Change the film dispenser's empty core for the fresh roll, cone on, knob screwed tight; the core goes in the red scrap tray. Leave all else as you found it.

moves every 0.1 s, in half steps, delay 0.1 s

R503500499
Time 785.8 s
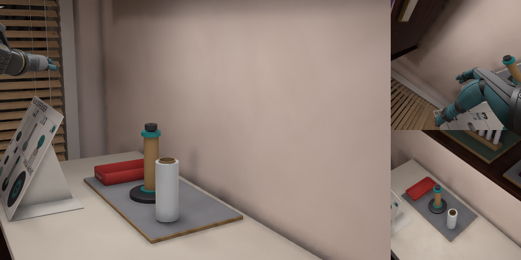C513 R391522547454510588588516544081t513490603i518589604m503590605e320489471

B502498506
B506493521
B512487540
B516483552
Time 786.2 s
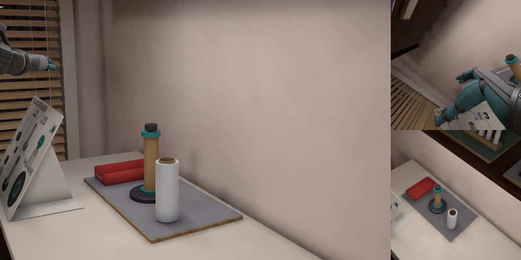C513 R390522549451511586587516548081t513490603i518589604m503590605e321489471

B516483554
B513486545
B508492527
hold
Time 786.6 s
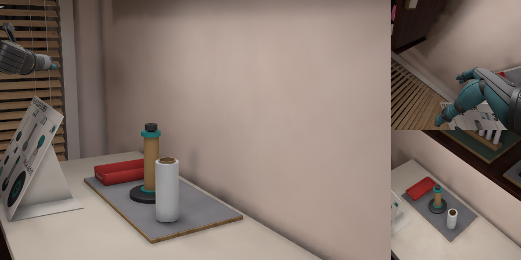C513 R388522554439510579579516559081t513490603i518589604m503590605e330489468

hold
hold
hold
hold
R503494500
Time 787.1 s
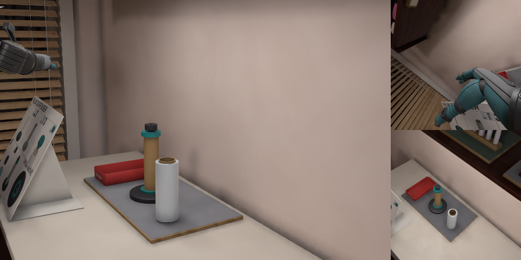C513 R388522555439510578579516559081t513490603i518589604m503590605e331489467

R503480500e500482500
R503462500e500464500
R500448500e500448500
R500446500e500444500
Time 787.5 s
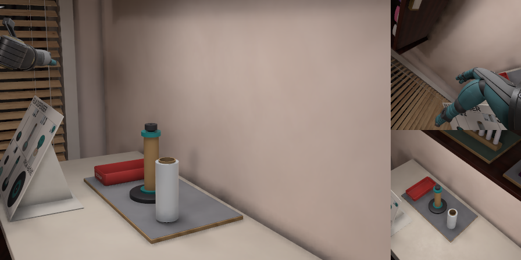C513 R388518555439511578579516559081t513490603i518589604m503590605e330487467

R500452500e502448501
R503470500e502464501
hold
hold
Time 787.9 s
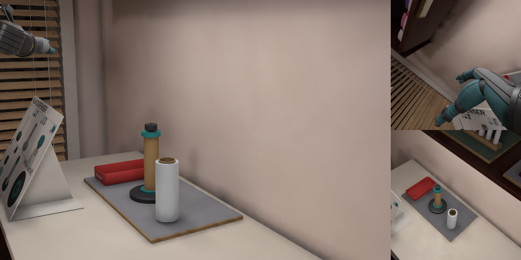C513 R388511555439511578579516559081t513490603i518589604m503590605e330479467

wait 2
R504500501498500499500
R514508505490498493500
R529520514479496485500
R550536519467492474500
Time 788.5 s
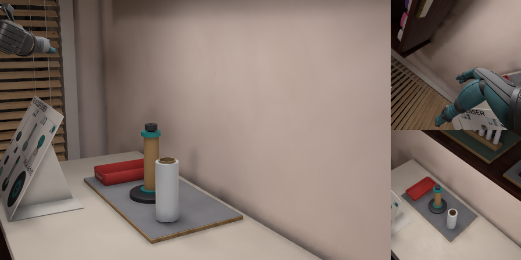C513 R388511555439512578579516559081t513490603i518589604m503590605e331478468

R574554524454490464500
R597568524444486454500
R621580522436484445500
R643586515432482440500
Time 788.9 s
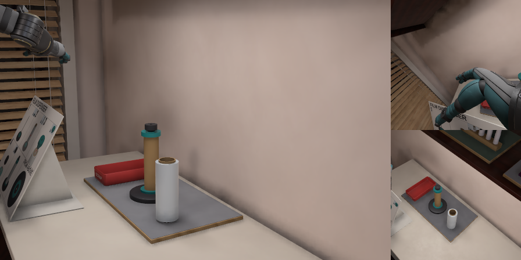C513 R398520558439540569578515560081t513490603i518589604m503590605e340477475

R663588508432482438500e614524571
R680586498434482434500e621536562
R689578490441482435500e623548548
R690570481447482437500e618558539
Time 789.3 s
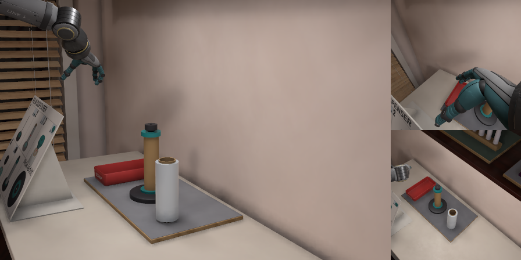C513 R424536560455580539576512564081t513490603i518589604m503590605e358480488

R681560474455486442500e608564529
R664550469463490448500e593564519
R640538469472494454500e575558510
R610526472479496465500e555548506
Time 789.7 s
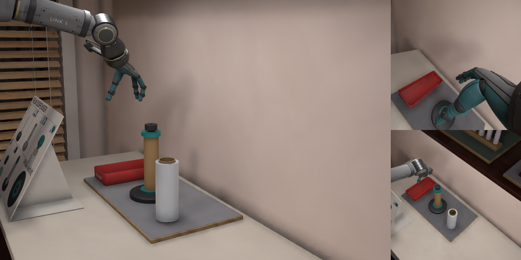C513 R455547555482598510573506568081t513490603i518589604m503590605e377490494

R575516478486498475500e538534503
R544508488
R520504493496500492500
hold
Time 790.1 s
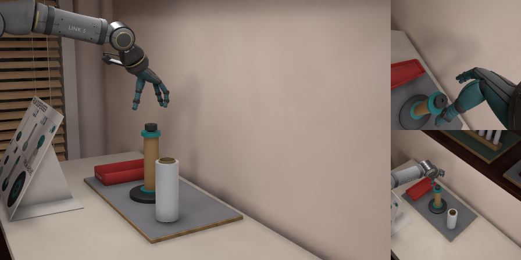C513 R470551551498600501572501570081t513490603i518589604m503590605e385497495

R501498498
hold
hold
hold
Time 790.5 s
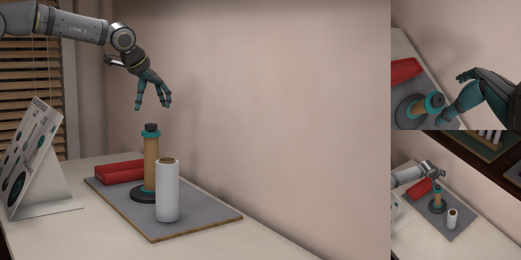C513 R471551551500600500572500570081t513490603i518589604m503590605e385497495

R500500500502506501500
R500502500500542500500t500506501i500494501m500494500
R500502500499582502500t500511501i500489501m500488500
R499500502500614500500t500511501i500488501m500488500
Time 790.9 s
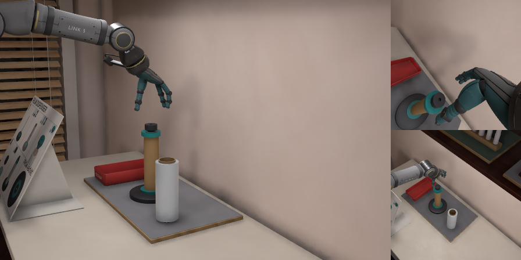C513 R471552551499600500579501561080t513493604i518585605m503586605e384497496

R500496500501628498500t500511500i500490500m500489500
R501494498500632497500t500513501i500492501m500496500
R501496498498628496500t500501500i500500499
R500506500498608496500t500503500i500499500m500499500
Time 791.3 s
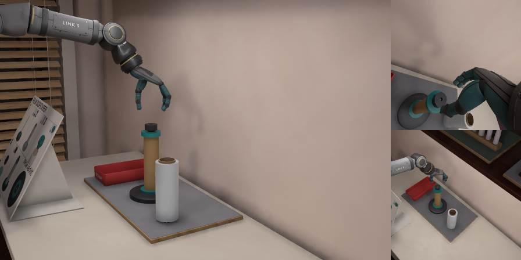C513 R471552551498600501600502495053t513508605i518572606m503575605e377497509

R499518502498582496500t501521497i500487499m500491499
R499528502498564499500t500499500i500499500m500498500
R500530500498552499500t500495500
R501522498499536502500
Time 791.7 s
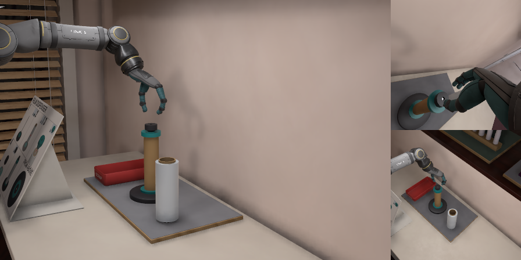C513 R471554551500600500586500449042t513514605i518568606m503571605e380509519

Rm500501500
hold
hold
hold
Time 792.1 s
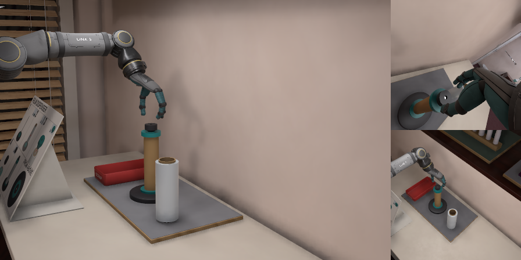C513 R471557551500600500579500439052t513507605i518572605m503572605e385518520

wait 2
R498522496
R496540492t500508500i500495500m500497500
R494548491t500501500i500498500m500498500
R496540492t500507500i500495500m500497500
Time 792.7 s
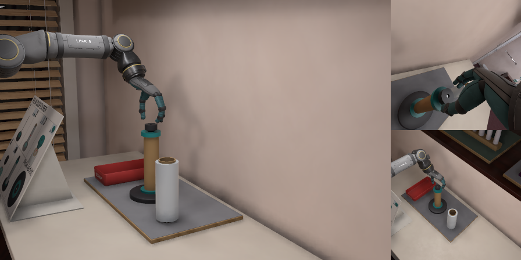C513 R471560551499600500579500439047t513510605i518570605m503571605e384516520

R498524496t500499500i500499500
Ri500501500m500499500
Ri500501500
Rt500502500i500497500m500497500
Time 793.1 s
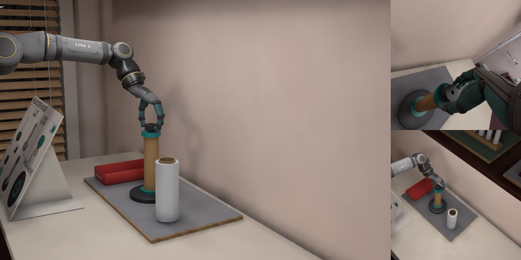C513 R470565550500600500579500439045t513511605i518569605m503569605e382515521

Rt500508500i500491500m500492500
Rt500511500i500488500m500488500
Rt500511500i500487500m500488500
Rt500504499i500496499m500500499
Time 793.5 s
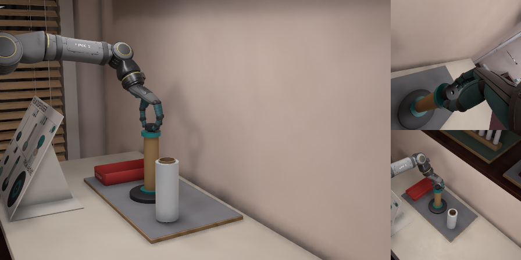C513 R470565550500600500579500439031t513517605i518562606m503560605e382515521

Rt501515495i499490496m500500498
Rt502526491i499483494m500496497
Rt502528490i499481494m500493498
Rt502528490i500478494m500492498
R501498498
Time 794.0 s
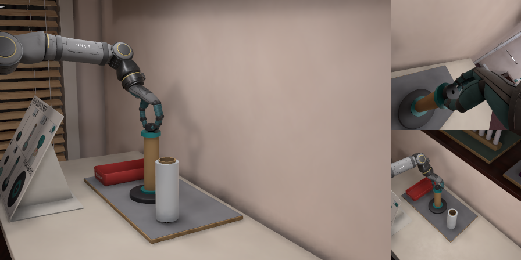C513 R470565550499600500579500439028t513519604i517561605m503559604e382515521

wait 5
R501498498
hold
hold
R501504498
R501508498500496500500
R501508498500474500500
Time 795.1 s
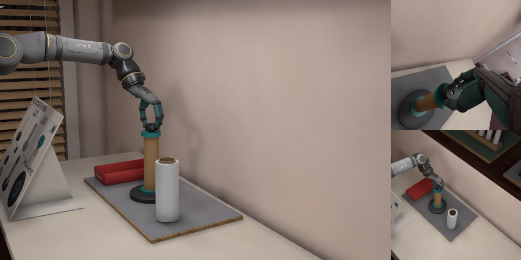C513 R470565550500600500579500439027t513519604i520560606m503558604e382515521

R501508498500448500500
R501508498500428500500
R501508498500420500500
R503508500500418500500
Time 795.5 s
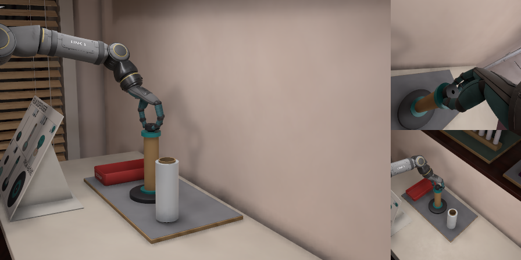C513 R470565550500600500590500457027t517519604i519560605m502557604e378508519

R502506504500414500500
R501506506502402501500
R501506506500388503500t496528490i498478493m502497500
R500504507500376503500
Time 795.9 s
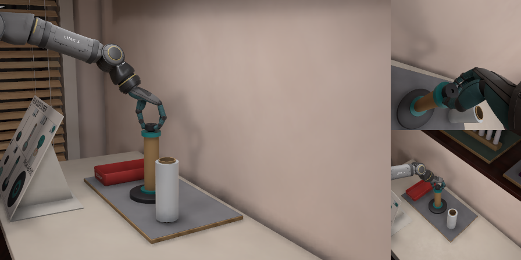C513 R471565549500600500600500503026t517520604i519561606m502556603e378499510

R498504506500372500500
R499500504502372501500m501493498
R498498503503372500500
R500498503503378502500t506527491m501492497
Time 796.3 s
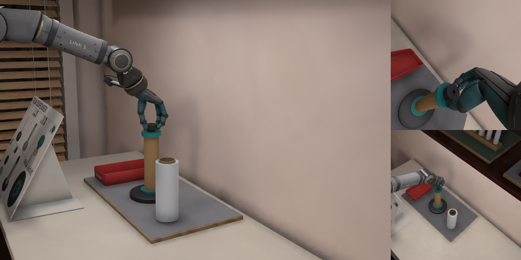C513 R471565550500600498574501567027t509520604i518561605m503558605e387499493

R500496503503384502500
R499496502503412502500
R497498500502446501500
R496498499t505529489i499480493m501494498
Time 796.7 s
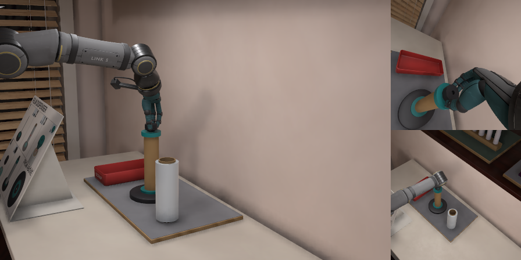C513 R471565550500600499518501598027t511519604i518560605m503557604e399515490

hold
hold
Rt505527491m501494498
R496498499500496500500t502513497i500490498m501497499
R497498500500498500500t500499500i500499500m500499500
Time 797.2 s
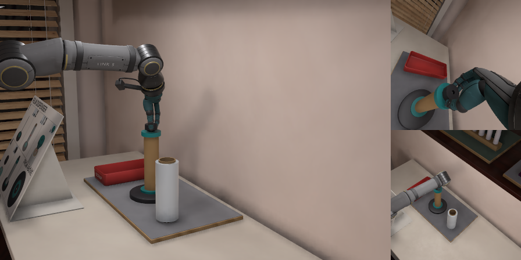C513 R471565550500600500508500600027t511519604i517560605m503558604e401520491

R497498500500524500500t500499500i500501500m500501500
R497498500500556500500t500499500i499501500m500502500
R497498498500586500500t500499500i500502500m500503500
R497500498500606500500t501498500i500503500m500503500
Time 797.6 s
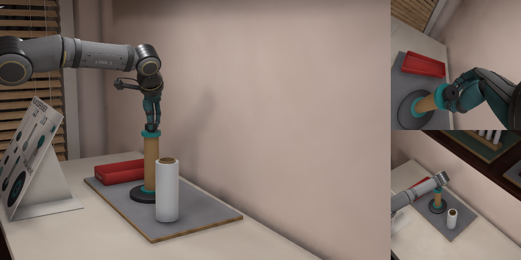C513 R471565551500600500518500598032t510516605i518562606m503559605e399515489

R497500498500620500500t502492499i500507499m500508500
R498500499500626500500t502494500i500505500
R500498497501630498500t502497500
R501496498500630497500
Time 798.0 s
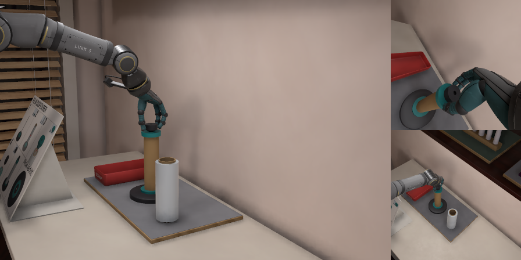C513 R470566551499600499567501574041t511512604i517567605m503565605e388499493

R503492500500630497500i500499500m501500501
R503490500498630496500
R503490500498628496500
R503494500498622496500
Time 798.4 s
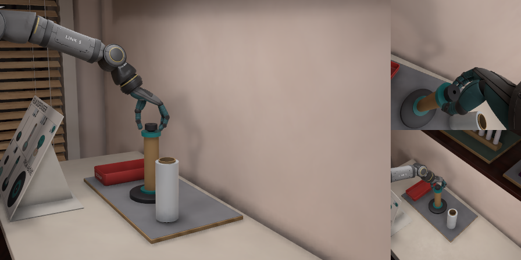C513 R470566550498600501599502510045t513510604i517568606m503568605e378499510

R502496501497614498500t500503500i500498500m500497500
R499500502497584498500t500508500i500492500m500492500
R497502500498552499500t500512500i500488500m500487500
Rt500511500i500488500m500489500
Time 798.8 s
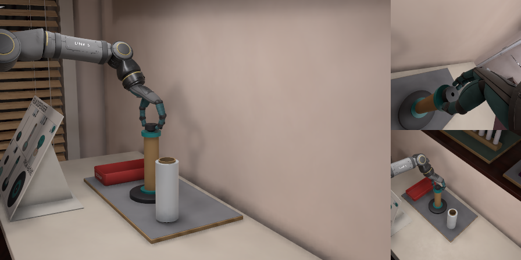C513 R471564550500600501580501440039t513513604i517565606m504564606e383515521

Rt500499500i500499500m500498500
R498500499499502502500t501507498i500495498m500497498
Rt501516496i499491497m500495497
Rt502521494i499486496m500492497
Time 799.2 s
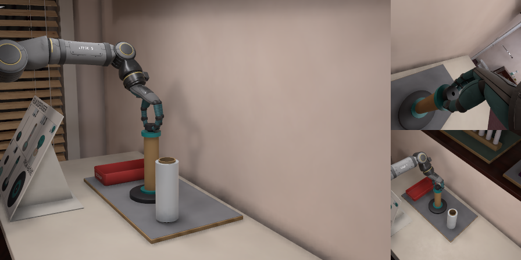C513 R471565550500600501574500433031t513516605i518560606m504559607e385520521

Rm500492497
Rt501520495i499485496m500491497
R500498497500486500500
R501498498500456500500
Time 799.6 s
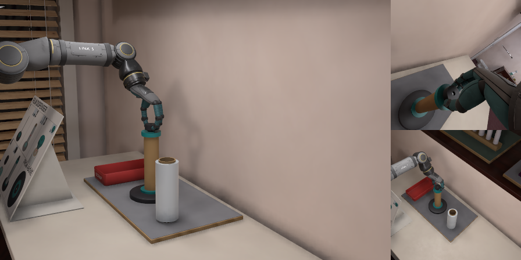C513 R471565551500600500574500433028t513518604i518559605m503559606e385520521

R498498499500426500500
R498498499500400500500
R497500498500386500500
R497500498500376500500
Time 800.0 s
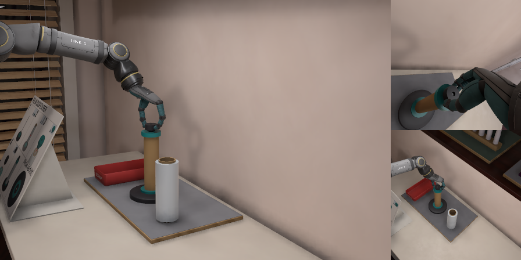C513 R471565551499600500595501468028t514518604i517559605m503558605e379508519

R497502498502372501500
R498502499502370501500
R498500499503370500500
R498500499503370500500
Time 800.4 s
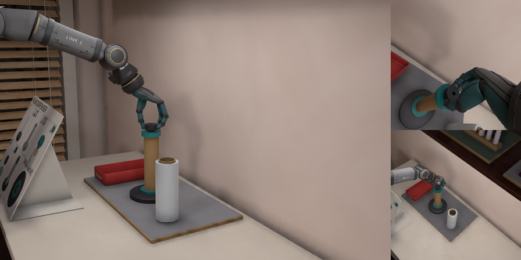C513 R471565551499600499592502539028t514518604i517559605m503559605e381497504

R500498497503370500500
R501498498503376500500
R501498498504382501500t500520494
R502498497504402501500t500511498i500492499m501495499
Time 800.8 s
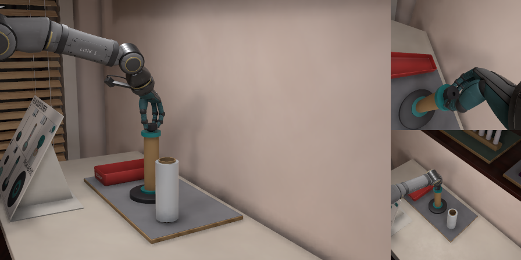C513 R470565551500600498543502590028t513518604i517559605m503559605e393504490

R501500496504434501500t500502500i500499500m500499500
R502500497502478501500t500501500i500502500m500502500
R501500498500528500500t499500500i500502500m500502500
R501500498500568500500t499499500i500502500m500503500
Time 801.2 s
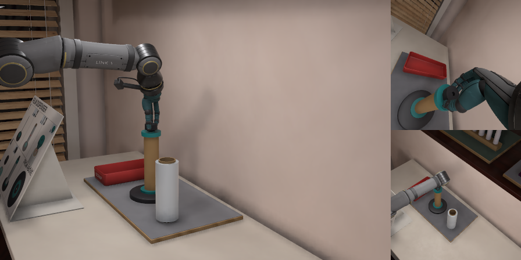C513 R471565551500600500511500599032t514516605i517560606m503560606e400518491

R498500499500598500500t499498500i500503500m500503500
R497500498500614500500t500494500i500507500m500507500
R497500498500624500500
R500498497500628500500t500497500
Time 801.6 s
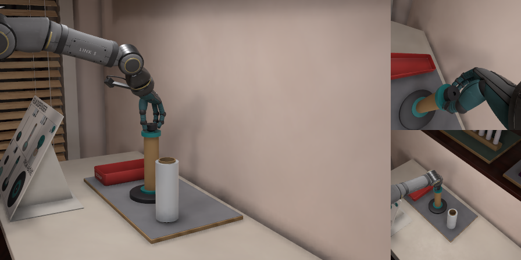C513 R471565551499600499553501585038t513513605i518564606m503564606e393504489

R501496498501630498500
R503494500500630497500t500501500
R503492500498630496500
R504492501498628496500
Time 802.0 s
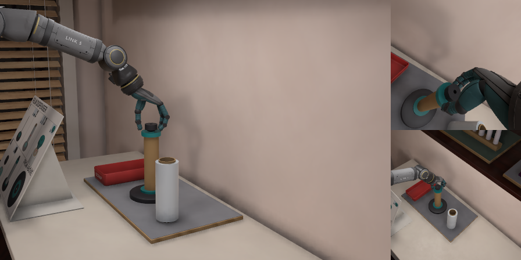C513 R470566550498600500596502527045t513510605i518568606m503568606e380497504

R503494502496624495500
R503496502497618498500
R498498503497598498500t500505500i500495500m501494500
R496500502497566500500t500510500i500490500m501488500
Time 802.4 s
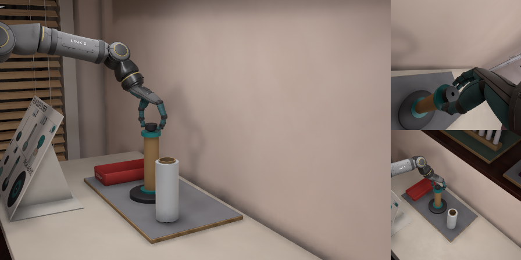C513 R471564550500600501587501451044t513511605i518568606m503568606e379508519

R494502501497534500500t499512500i500487500m500487500
Rt499511499i500493499m500494499
Rt500503499m500497499
Rt501511497i499492498m500495498
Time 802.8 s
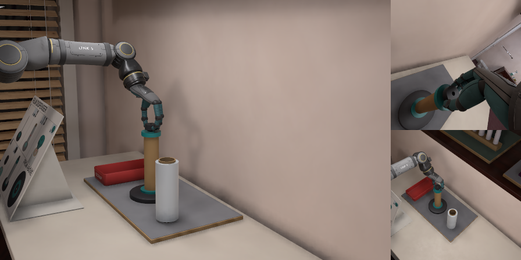C513 R471565550500600500574500433030t513517605i518560606m503559607e385520521

R498500499500500500500t502518495i499486497m500492497
Rt502521494i499485496m500491497
Rm501492497
R498500499500496500500
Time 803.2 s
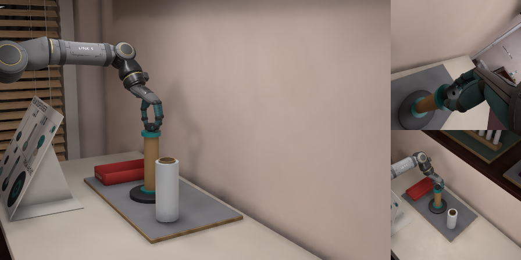C513 R471565551500600500574500433028t513518604i518560606m503559606e385520521

R500498500500472500500
R500498500500442500500
R500498500500412500500
R498500499500392500500
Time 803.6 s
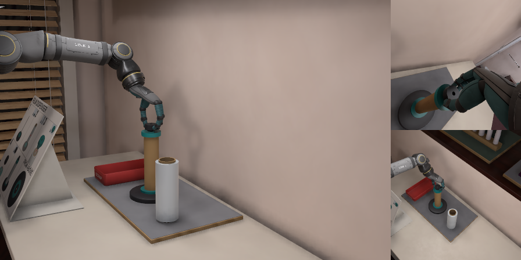C513 R471565551500600500582500442028t514518605i518559606m503559606e382514521

R498500499500380500500
R498500499502374501500
R498502499502372501500
R498502499502372501500
